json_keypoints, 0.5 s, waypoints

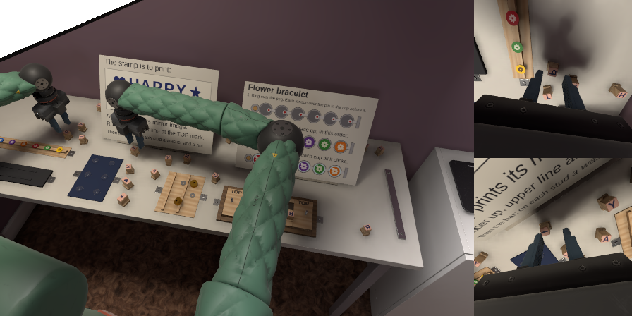R 714 217 871, -1 0 -100, -24 -97 0, 36. L 724 506 867, 0 0 -100, 99 -12 0, 36. Camera 58 -281 1724, 62 13 -78, 24 -97 3
{"right": {"points": [715.6, 216.9, 990.7, 721.1, 243.7, 870.6, 707.8, 189.5, 870.8]}, "left": {"points": [723.7, 505.6, 987.1, 751.5, 502.1, 867.1, 695.9, 508.9, 867.1]}}

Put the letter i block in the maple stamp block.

{"right": {"points": [718.7, 232.9, 988.3, 724.3, 260.2, 868.3, 712.1, 205.7, 868.3]}, "left": {"points": [723.5, 504.4, 987.2, 751.3, 501.0, 867.2, 695.7, 507.8, 867.2]}}
